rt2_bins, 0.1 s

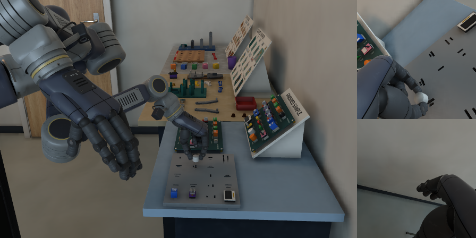R 370 -292 1098, 0 0 -100, 94 -34 0, 96, tips 15 -12 123, 21 106 124, 4 106 125, -13 107 122, -28 104 102. L 480 190 847, 4 0 -100, -100 2 -4, 6, tips 15 -31 124, 15 -60 126, 7 -44 70, -10 -40 62, -21 -40 56. Base. Camera 546 -759 1355, -11 92 -38, 99 11 -3

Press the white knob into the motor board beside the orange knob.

0 128 128 128 128 128 128 0 128 128 128 128 128 128 128 128 128 128 128 128 128 128 128 125 138 137 128 128 130 255 128 128 128 128 128 128 128 128 127 128 128 127 127 129 127 128 128 128
